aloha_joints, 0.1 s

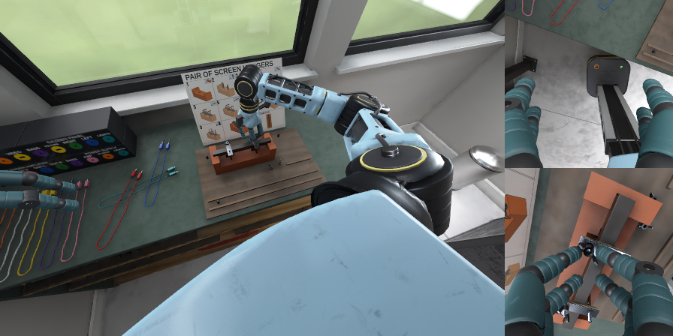R joints 49 56 -52 100 69 -96 -147, 476 -300 133, 0 0 -100, -100 -4 0, 14, tips 19 -15 131, 19 15 131, -19 15 131, -19 -15 131. L joints 134 58 -105 121 -59 98 -28, 361 199 379, 0 0 -100, 0 -100 0, 112, tips 19 66 131, 19 -66 131, -19 -66 131, -19 66 131. Torso joints 744. Base. Head -36 58. Camera 109 -41 629, 42 -31 -85, -59 -81 0
[2.339, 1.006, -1.832, 2.110, -1.024, 1.706, -0.482, 1.00, 0.019, 0.066, 0.131, 0.019, -0.066, 0.131, -0.019, -0.066, 0.131, -0.019, 0.066, 0.131, 0.862, 0.985, -0.909, 1.744, 1.211, -1.673, -2.569, 0.12, 0.019, -0.015, 0.131, 0.019, 0.015, 0.131, -0.019, 0.015, 0.131, -0.019, -0.015, 0.131, 0.744, 0.000, 0.000, 0.000, -0.632, 1.019]

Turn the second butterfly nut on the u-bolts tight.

[2.337, 1.007, -1.834, 2.112, -1.027, 1.704, -0.482, 1.00, 0.019, 0.066, 0.131, 0.019, -0.066, 0.131, -0.019, -0.066, 0.131, -0.019, 0.066, 0.131, 0.852, 0.944, -0.871, 1.684, 1.184, -1.694, -1.991, 0.12, 0.019, -0.015, 0.131, 0.019, 0.015, 0.132, -0.019, 0.015, 0.131, -0.019, -0.015, 0.131, 0.745, 0.000, 0.000, 0.000, -0.632, 1.019]
